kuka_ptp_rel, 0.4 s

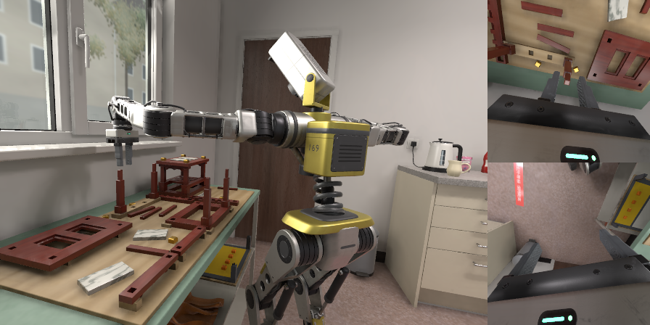R joints 101 87 -83 129 -78 103 -125, 300 -340 245, 0 0 -100, 20 98 0, 110. L joints 71 88 -59 69 86 -103 34, 338 623 223, -2 -3 -100, -79 61 0, 34. Torso joints 382. Base. Camera -620 567 357, 90 -41 -13, -40 -91 5

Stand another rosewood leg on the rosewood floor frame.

L: PTP_REL {A1 0.48, A2 -2.23, A3 0.28, A4 -4.00, A5 -2.37, A6 0.88, A7 -2.24}
